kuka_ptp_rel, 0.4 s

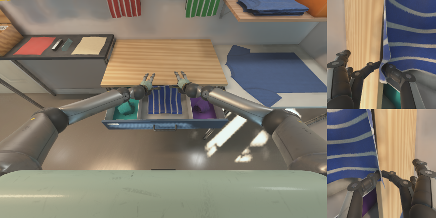R joints 50 34 -75 86 -11 -40 86, 724 -102 825, 77 21 -60, 62 1 79, 0, tips 0 -8 143, 23 78 145, 0 4 143, -23 78 145. L joints 51 32 -79 85 -9 -41 88, 719 88 812, 77 -20 -61, -62 0 -78, 0, tips 0 7 142, 23 -78 145, 0 -5 144, -23 -78 145. Torso joints 738. Base. Head 0 57. Camera 125 0 1451, 54 0 -84, 0 -100 0

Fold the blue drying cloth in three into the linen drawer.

R: PTP_REL {A1 -0.44, A2 0.38, A3 -2.24, A4 0.29, A5 1.87, A6 0.09, A7 0.44}
L: PTP_REL {A1 -1.29, A2 0.15, A3 -0.90, A4 0.19, A5 1.79, A6 0.00, A7 -0.68}
